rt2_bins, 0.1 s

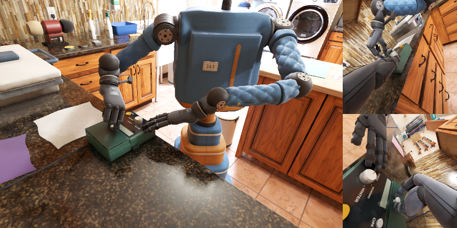R 420 -432 74, 29 -24 -93, 86 49 14, 1, tips 15 33 123, 24 57 125, 6 44 72, -13 41 64. L 391 -225 14, 0 -21 -98, 3 98 -21, 30, tips 58 -103 74, 33 -144 95, 6 -155 99, -22 -144 97. Camera 977 -267 479, -84 5 -53, 4 100 4

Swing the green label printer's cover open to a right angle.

0 128 128 131 131 130 128 255 128 127 129 128 130 129 128 128 127 128 128 127 128 128 128 128 128 128 216 128 128 128 128 128 128 128 128 128 128 128 128
